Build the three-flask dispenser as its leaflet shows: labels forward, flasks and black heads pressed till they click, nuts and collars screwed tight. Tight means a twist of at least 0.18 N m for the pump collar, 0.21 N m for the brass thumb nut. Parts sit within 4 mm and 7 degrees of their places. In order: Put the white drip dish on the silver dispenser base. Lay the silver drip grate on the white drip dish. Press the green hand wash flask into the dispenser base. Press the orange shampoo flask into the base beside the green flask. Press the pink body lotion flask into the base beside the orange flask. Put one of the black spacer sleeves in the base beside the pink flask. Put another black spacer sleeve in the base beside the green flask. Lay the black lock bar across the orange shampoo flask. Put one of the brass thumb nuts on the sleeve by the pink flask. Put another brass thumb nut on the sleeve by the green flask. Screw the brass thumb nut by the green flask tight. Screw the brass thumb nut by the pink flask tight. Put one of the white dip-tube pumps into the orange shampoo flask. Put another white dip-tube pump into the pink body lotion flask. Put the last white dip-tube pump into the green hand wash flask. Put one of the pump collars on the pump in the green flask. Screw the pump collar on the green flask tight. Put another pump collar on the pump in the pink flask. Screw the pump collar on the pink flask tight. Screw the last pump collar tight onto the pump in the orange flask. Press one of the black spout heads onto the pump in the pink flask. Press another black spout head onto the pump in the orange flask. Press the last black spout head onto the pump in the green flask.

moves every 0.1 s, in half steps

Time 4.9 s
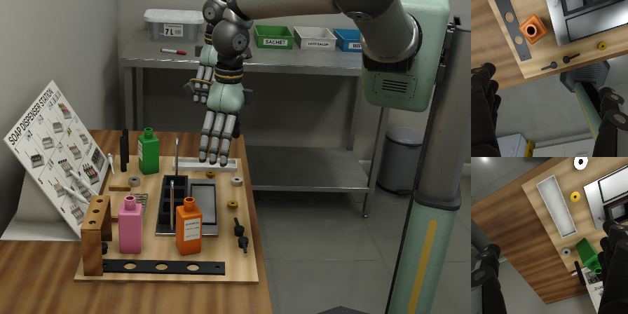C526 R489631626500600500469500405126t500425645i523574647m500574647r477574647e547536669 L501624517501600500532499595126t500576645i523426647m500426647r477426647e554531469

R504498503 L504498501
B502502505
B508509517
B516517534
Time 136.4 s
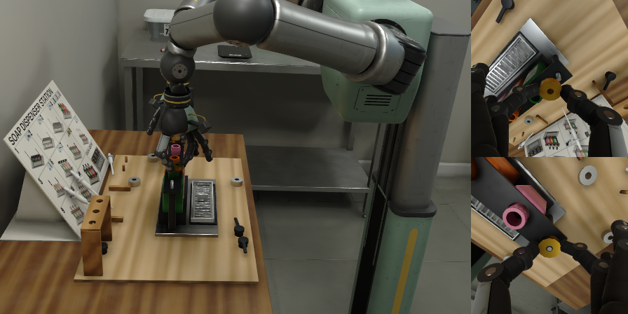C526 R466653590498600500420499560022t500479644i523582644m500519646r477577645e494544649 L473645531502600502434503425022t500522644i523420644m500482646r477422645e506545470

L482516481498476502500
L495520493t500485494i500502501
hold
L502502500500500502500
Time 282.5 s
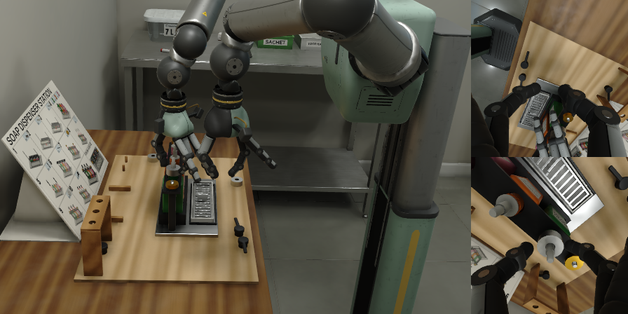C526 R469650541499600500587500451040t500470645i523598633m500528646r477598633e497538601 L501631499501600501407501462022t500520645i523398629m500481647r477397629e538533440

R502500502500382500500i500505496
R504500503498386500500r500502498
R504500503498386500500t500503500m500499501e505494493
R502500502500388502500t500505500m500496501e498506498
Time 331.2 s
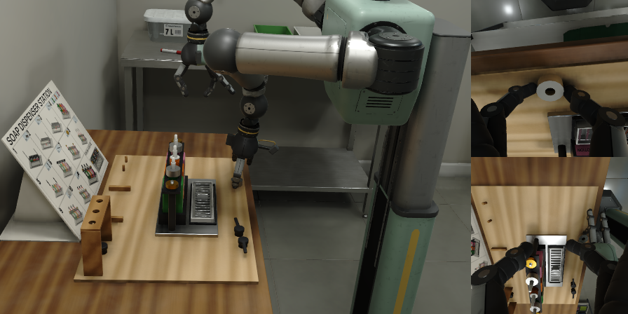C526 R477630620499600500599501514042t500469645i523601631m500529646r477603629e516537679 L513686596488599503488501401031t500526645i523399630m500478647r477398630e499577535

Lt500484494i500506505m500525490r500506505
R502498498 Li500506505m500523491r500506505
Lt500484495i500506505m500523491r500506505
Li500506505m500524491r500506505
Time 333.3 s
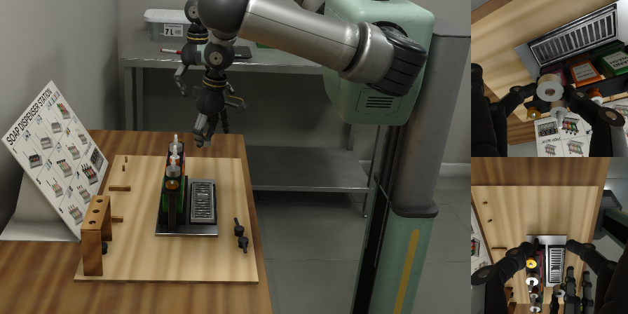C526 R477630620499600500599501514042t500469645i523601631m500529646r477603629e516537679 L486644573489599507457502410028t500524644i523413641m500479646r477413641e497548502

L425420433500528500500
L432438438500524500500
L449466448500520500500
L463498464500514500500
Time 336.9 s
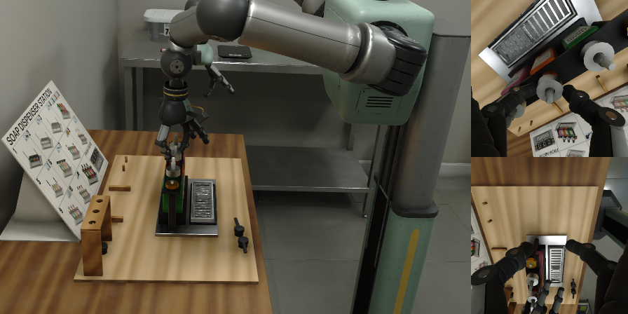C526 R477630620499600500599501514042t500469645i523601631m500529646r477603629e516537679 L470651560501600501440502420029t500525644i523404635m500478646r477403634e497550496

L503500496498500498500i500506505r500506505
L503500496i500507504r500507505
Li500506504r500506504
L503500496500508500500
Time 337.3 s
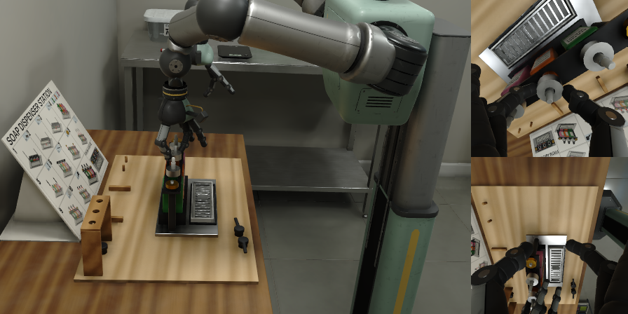C526 R477630620499600500599501514042t500469645i523601631m500529646r477603629e516537679 L470651560502600501439502421028t500524644i523412640m500479646r477411640e497550497

L503500496500548500500i500506503r500504502e503484508
L500500498500592502500t500485495i500504502r500504502
L500500498502612502500i500503501r500504502
L500500498502618500500i500504502r500505502
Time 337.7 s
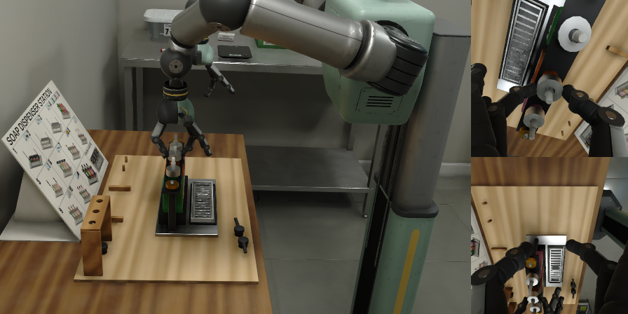C526 R477630620499600500599501514042t500469645i523601631m500529646r477603629e516537679 L470651560501600501403502475028t500524644i523417643m500478646r477415642e498545498

L500500498500618500500e509468520
L500500498500618500500i500504502r500505502
L500498498500618502500
L500498498500610502500t500489497i500501500m500518494
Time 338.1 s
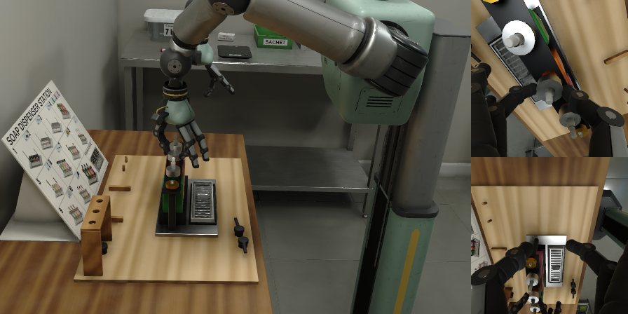C526 R477630620499600500599501514042t500469645i523601631m500529646r477603629e516537679 L470651560501600501419501558028t500524644i523421645m500478646r477421644e500539502

L500498498500570500500t500496499i500499500m500506498r500499500
L500496498500516500500t500501500i500498499m500499500r500498499
L500496498502454500500e497508495
L502498498502408500500t500501500
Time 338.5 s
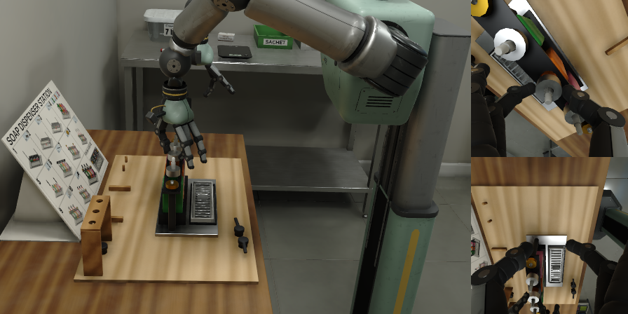C526 R477630620499600500599501514042t500469645i523601631m500529646r477603629e516537679 L470651560502600501416501555033t500525645i523420644m500475647r477419644e501537503

L504498499500386500500t500501500m500501500
L504498499500384500500t500503500m500499500
L502498498500384500500t500506500i500493496m500495500r500493496
L502500498500384500500t500499500i500478485m500499500r500478486e491530491
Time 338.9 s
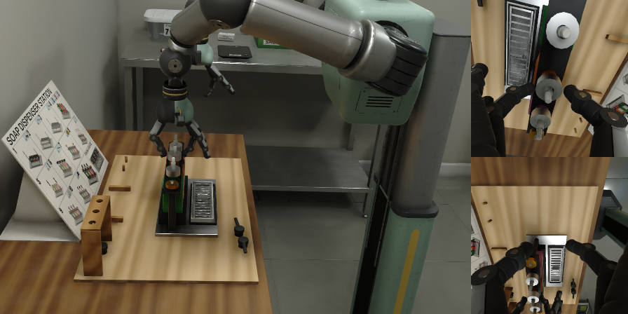C526 R477630620499600500599501514042t500469645i523601631m500529646r477603629e516537679 L470650560502600501404502471038t500529645i523416642m500473647r477415641e499544499

L504502499500386500500m500504499
L504502499500392500500t500491498i500490493m500515496r500491494
L504502499500430500500t500499500i500494496m500502500r500496497
L503500496t500499500m500500501
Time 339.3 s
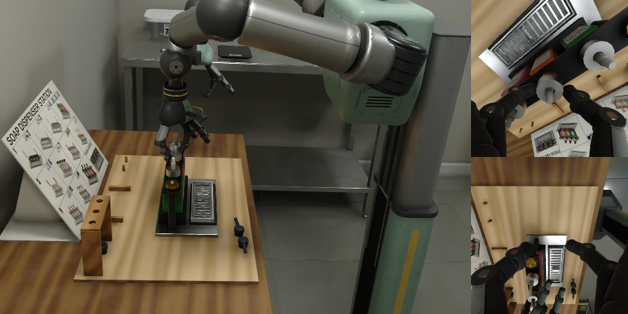C526 R477630620499600500599501514042t500469645i523601631m500529646r477603629e516537679 L470651560501600501440502420032t500526644i523399631m500477646r477400631e497550497

Lt500493499i500501501m500510498r500499499
Lt500487496i500506505m500520493r500503502
L502498498500508500500t500485495m500524491r500506505
L502498498500548500500t500484495i500506505m500524491r500507505
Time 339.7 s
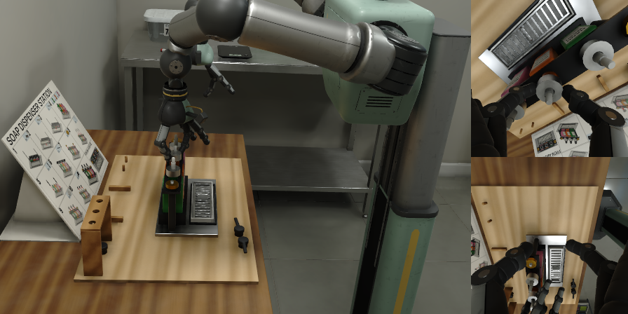C526 R477630620499600500599501514042t500469645i523601631m500529646r477603629e516537679 L470651560501600501434502425029t500524644i523403634m500478646r477406636e497550497

L502498498500592500500i500506505r500505503e506474515
L502498498500612500500i500507505r500504503
L502498498500618500500i500507505r500507504
L500498498500616500500e508470517
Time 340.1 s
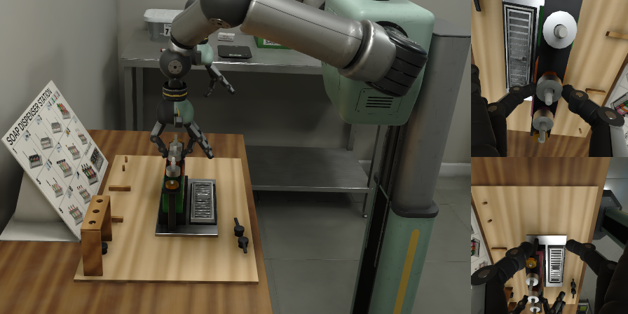C526 R477630620499600500599501514042t500469645i523601631m500529646r477603629e516537679 L470651560502600501400502497028t500524644i523411640m500478646r477413641e499544499

L500498498502616500500t500485495i500504502r500503502
L500498498502618502500i500501501r500504502
L500496498500610502500t500489496m500519493e511470522
L500496498500570502500t500496499m500507498r500501500
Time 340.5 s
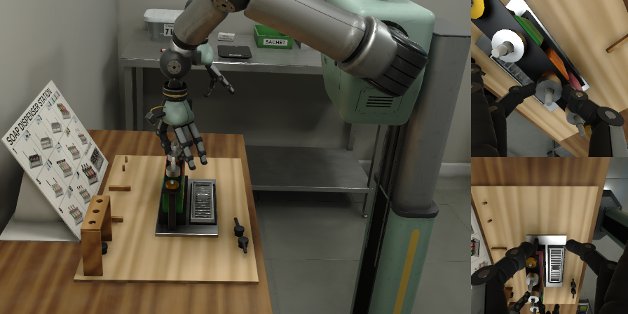C526 R477630620499600500599501514042t500469645i523601631m500529646r477603629e516537679 L470651560501600501429500571029t500523644i523412641m500477646r477418643e501537503

L500494498500518500500t500501500m500499500r500498499
L500494498500454500500
L503496496500406500500t500501500
L505498497502388500500t500501500m500501500e490530482
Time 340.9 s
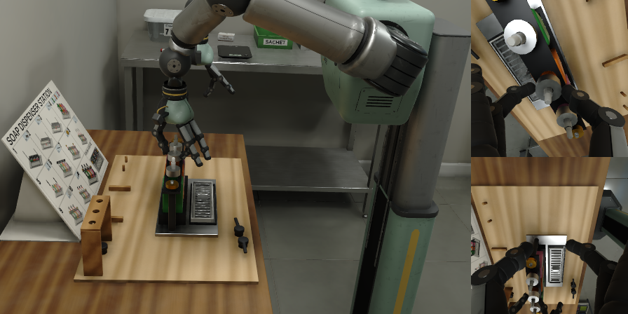C526 R477630620499600500599501514042t500469645i523601631m500529646r477603629e516537679 L470651560502600501406501535033t500525644i523412641m500475647r477415642e500539502

L504500499500386500500t500503500m500499500
L506500499500384500500t500506500i500495496m500495500r500494496
L504500501500384500500t500499501i500485488m500500499r500482487
L502502498500382500500t500497500i500486489m500506499e491530491
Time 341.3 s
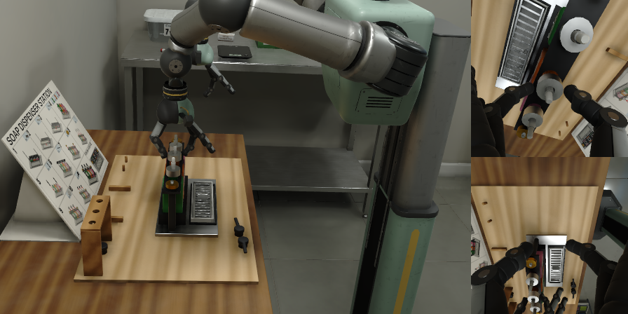C526 R477630620499600500599501514042t500469645i523601631m500529646r477603629e516537679 L470651560501600501413502451037t500527645i523404635m500473646r477404635e498546498

L503504496500392500500t500490498i500494495m500516496r500493495
L505502497500432500500t500499500i500496497m500501500r500496497
L502500498500476500500t500497500m500502500
Lt500491498i500502502m500512497r500501500
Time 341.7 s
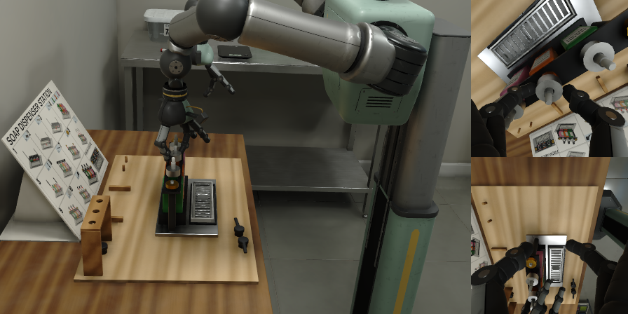C526 R477630620499600500599501514042t500469645i523601631m500529646r477603629e516537679 L470651560501600501440502420031t500525645i523398630m500476646r477399631e497550497

Lt500485495i500506505m500522492r500504503
L504498499500508500500t500485494m500523491r500506505
L502498498500548500500t500484494i500506505m500524491r500505504
L502498498500592500500i500506505r500504503
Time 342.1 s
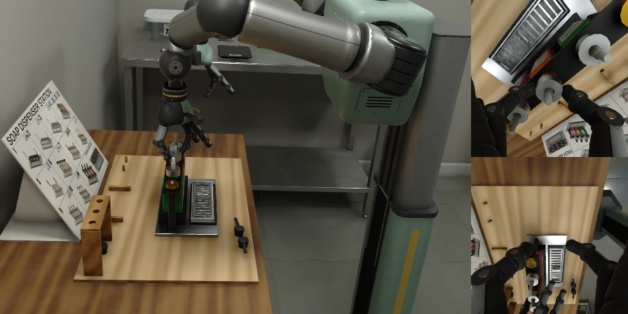C526 R477630620499600500599501514042t500469645i523601631m500529646r477603629e516537679 L470651560502600501422502437028t500523644i523405635m500478646r477407637e497549497

L502498498500612500500i500507505e508468515
L502498498500616500500r500503502
L502496498500618502500
L500498498502618500500i500504502
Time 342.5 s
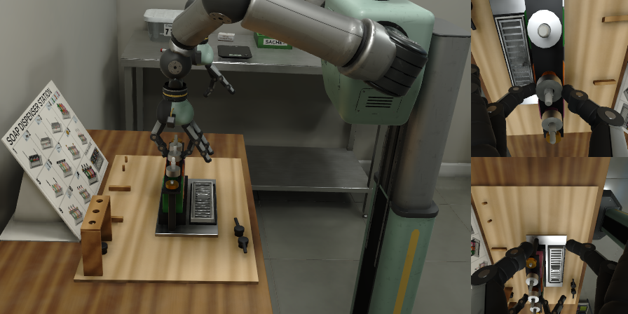C526 R477630620499600500599501514042t500469645i523601631m500529646r477603629e516537679 L470652560501600501402501519028t500523644i523411640m500478646r477411640e499542501

L500498498502616500500
L500496498500608502500t500488497m500518494r500501501e511470522
L500496498500566502500t500496499i500498499m500506498r500501500
L500494498500518500500t500501500m500501500r500501500
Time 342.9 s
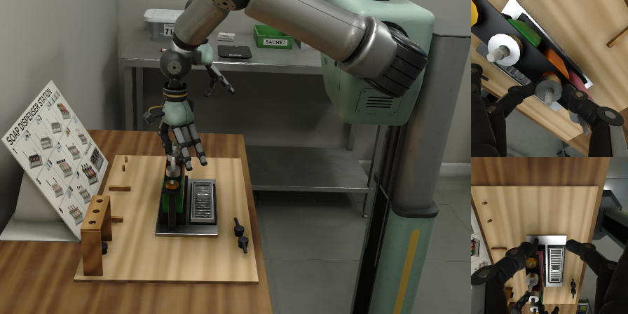C526 R477630620499600500599501514042t500469645i523601631m500529646r477603629e516537679 L470652560502600501431500573030t500524645i523413641m500476646r477413641e501537504

L500494498500456500500m500499500r500499500
L503496496500406500500t500501500r500496497
L505498497502386500500t500501500r500496498e488530482
L504498499500386500500t500503500m500499500
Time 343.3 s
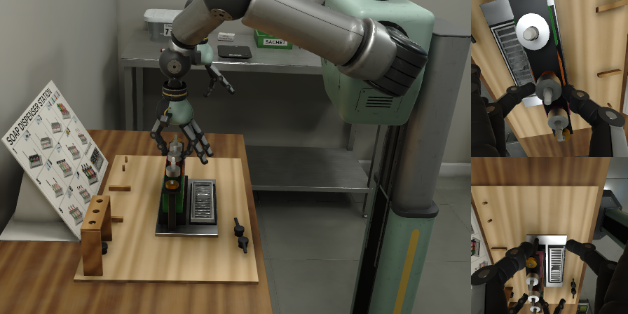C526 R477630620499600500599501514042t500469645i523601631m500529646r477603629e516537679 L470651560501600502401501515033t500525645i523411640m500475646r477411640e500541501

L504500499500386500500t500506500i500495497m500495500r500495497
L504502499500382500500t500499500i500486489m500499500r500486489
L502502498500382500500t500496499i500488490m500505499r500488490e491532491
L502502498500392500500t500489498i500495496m500516496r500494495
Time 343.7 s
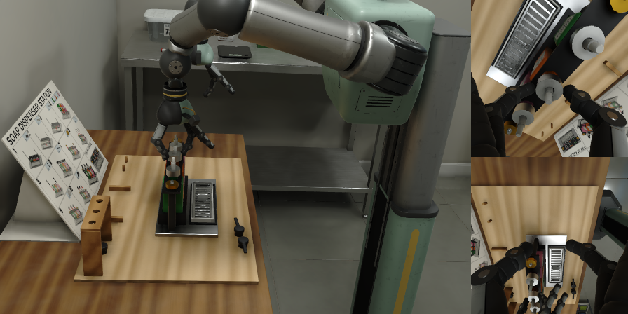C526 R477630620499600500599501514042t500469645i523601631m500529646r477603629e516537679 L470651560501600501425502434033t500525644i523402633m500475646r477400631e498548497

L505500497500434500500t500499500i500495495m500501500r500497497
L505500497500478500500t500499500m500502500
L504500499500496500500t500493498i500498499m500511497r500503502
Lt500486496i500502502m500521493r500506505
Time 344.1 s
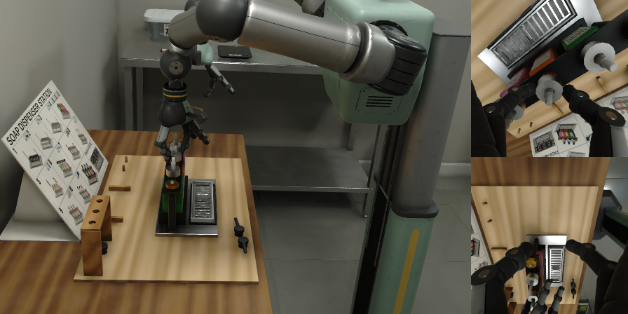C526 R477630620499600500599501514042t500469645i523601631m500529646r477603629e516537679 L470651560501600501440502420030t500525644i523401632m500477646r477400631e497550497

Lt500485495i500505504m500522492r500506505
L502498498500508500500t500484495i500506505m500522492r500506505
L502498498500548500500i500507505r500507505
L502498498500592500500r500507504
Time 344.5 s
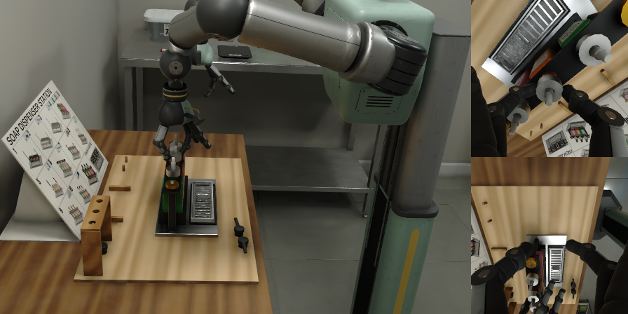C526 R477630620499600500599501514042t500469645i523601631m500529646r477603629e516537679 L470652560502600501422502437028t500524644i523409639m500478646r477408638e497549497

L502498498500612500500i500504503r500507504e508468515
L500498498500616500500r500507504
L500498498500616500500r500507504
L500498498502618500500r500507504
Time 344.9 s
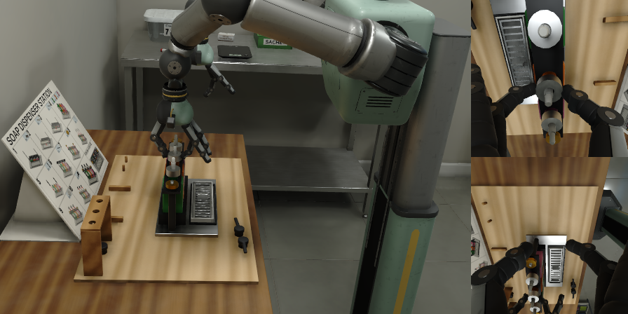C526 R477630620499600500599501514042t500469645i523601631m500529646r477603629e516537679 L470652560502600501402502519028t500523644i523411640m500478646r477417642e499543500

L500498498502618502500r500507503e511468520
L502496498500610502500t500489496m500518494r500503502
L502496498500568502500t500496499m500506498r500498499
L500494498500516500500t500501500m500500499r500496498
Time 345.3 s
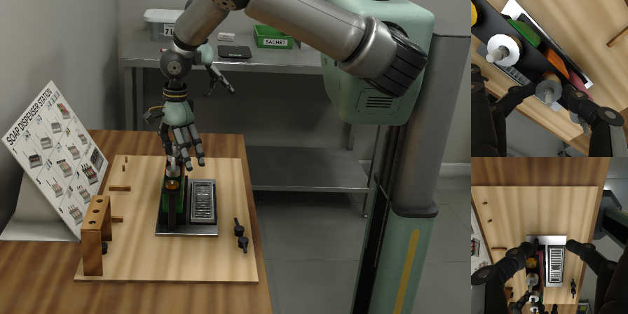C526 R477630620499600500599501514042t500469645i523601631m500529646r477603629e516537679 L470652560501600501432500573030t500524644i523411640m500476646r477419644e501537504

L500494498502454500500m500499500
L503496496502408500500t500501500
L505498497500388500500t500501500m500501500e488530484
L504498499500384500500t500503500m500499500
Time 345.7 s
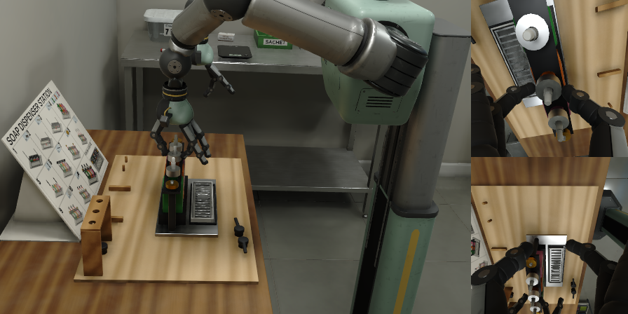C526 R477630620499600500599501514042t500469645i523601631m500529646r477603629e516537679 L470651560501600501401501515033t500525645i523411640m500475646r477417643e500541501

L504500499500384500500t500506500i500496497m500495500r500493496
L504502499500382498500t500499500i500486489m500499500r500480487e491534491
L503502496500382498500t500497500m500505499
L503502496500390500500t500490498i500492494m500516496r500493495
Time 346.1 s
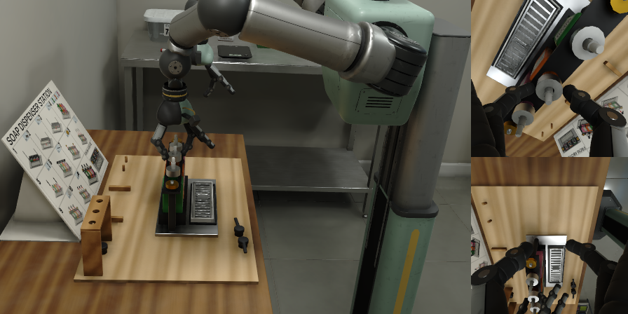C526 R477630620499600500599501514042t500469645i523601631m500529646r477603629e516537679 L470651560502600502425502434033t500526645i523400632m500475646r477400632e498548497

L504502499500434500500t500499500i500496496m500501500r500497497
L504500499500476500500t500498500m500502500
Lt500492498i500501501m500511497r500499499
Lt500486496i500506505m500521493r500502502
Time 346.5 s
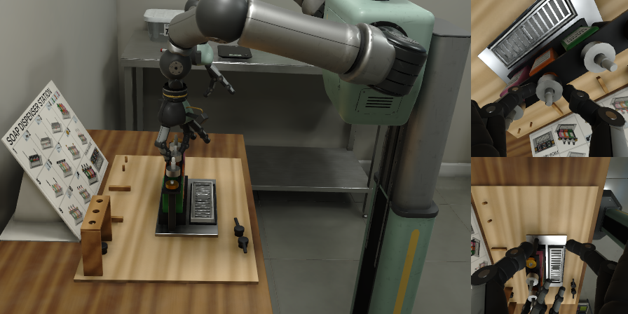C526 R477630620499600500599501514042t500469645i523601631m500529646r477603629e516537679 L470652560502600502440502420030t500525645i523399631m500477646r477402633e497551496

Lt500484495m500522492r500505504
Lt500483494i500506505m500522492r500506504
L502498498500526500500i500506505r500506504
L502498498500572500500i500507505r500506504e504478513
